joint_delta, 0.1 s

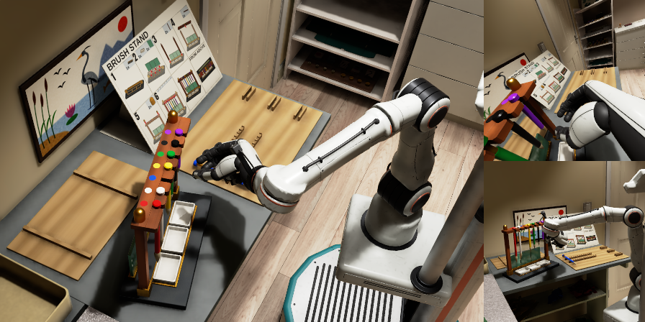R joints -51 6 96 -92 107 139, 577 244 1084, 80 0 -59, -7 -99 -10, 20, tips 21 46 176, 34 87 178, 8 87 178, -14 57 94, -31 55 85. Torso joints 341. Base. Camera 295 1187 2159, 13 -67 -73, -96 -26 7

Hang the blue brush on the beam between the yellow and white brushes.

R549488478585495402501t500500500i500501500m500500500r500500500l500500500
